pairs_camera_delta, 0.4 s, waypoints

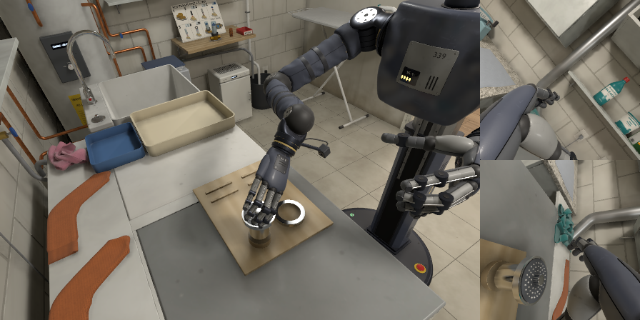R 41 100 687, -53 64 55, -6 62 -78, 96, tips 15 -35 108, 21 127 108, 4 125 111, -16 123 110, -32 117 92. L 223 1 389, -98 -5 21, 20 -61 77, 96, tips 15 12 123, 21 -106 124, 4 -106 125, -13 -107 122, -28 -104 102. Base. Camera 684, -8 -77 -64

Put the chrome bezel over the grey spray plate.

R: position x=+11 y=-5 z=+7 rotation rx=+0.4 ry=+0.4 rz=-3.7 thumb thumb_x=+0 thumb_y=+11 thumb_z=+9 index index_x=+0 index_y=-9 index_z=+9 middle middle_x=+0 middle_y=-6 middle_z=+8 ring ring_x=+3 ring_y=-6 ring_z=+5 little little_x=+3 little_y=-4 little_z=+3 | L: position x=+1 y=+10 z=+11 rotation rx=-0.6 ry=+2.8 rz=-0.9 grip=-3 thumb thumb_x=+0 thumb_y=-5 thumb_z=+1 index index_x=+0 index_y=+2 index_z=+1 ring ring_x=+0 ring_y=+6 ring_z=+0 little little_x=+0 little_y=+4 little_z=+2 | base forward=+0 left=+0 turn_left=+0.0
